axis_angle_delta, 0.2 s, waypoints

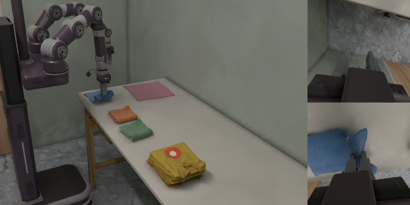R 374 -34 846, 1 -5 -100, 2 -100 5, 13. L 530 295 921, -1 0 -100, -100 -2 1, 39. Base. Camera -297 -1791 1648, 46 78 -42, 87 -50 3

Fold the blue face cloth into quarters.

right position: -0.2 3.3 1.1; rotation: -1.00 -0.05 -0.07 6.4; gripper: 0.7
left position: 0.0 0.0 0.0
base: 0.0 0.0 0.0
